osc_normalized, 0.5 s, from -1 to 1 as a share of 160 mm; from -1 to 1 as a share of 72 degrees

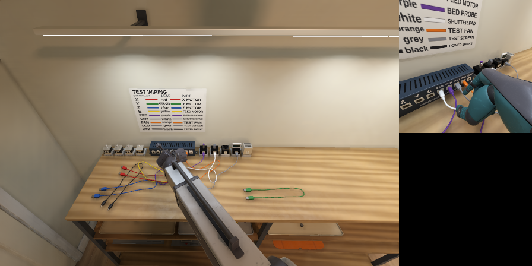R 755 67 936, 50 19 -84, 35 -94 0, 10, tips 15 27 122, 15 69 123, 7 34 83, -8 30 75, -18 31 66. Base. Camera 35 146 1704, 74 -23 -64, -30 -95 0

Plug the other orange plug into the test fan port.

[-0.281, -0.113, -0.007, -0.007, 0.009, 0.450, 0.76, 0.000, 0.000, 0.000, 0.000, 0.000, 0.000, -0.004, 0.013, 0.018, 0.000, 0.005, 0.010, -0.002, 0.005, 0.009, 0.000, 0.000, 0.000]
